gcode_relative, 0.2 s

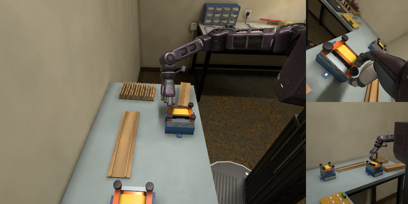R 514 44 119, 0 -1 -100, -38 93 -1, 40, tips 13 13 104, 20 65 105, 5 66 105, -8 34 56, -18 33 50. Base. Camera 382 652 662, 25 -71 -66, -94 -34 1

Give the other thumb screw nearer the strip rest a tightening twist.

G91 G1 X1.1 Y-0.7 Z-2.1 A0.7 B-0.3 C0.0 S31.0
M100 (thumb) -0.1 5.0 0.0
M100 (index) 0.0 -4.1 0.0
M100 (middle) 0.0 -5.1 0.0
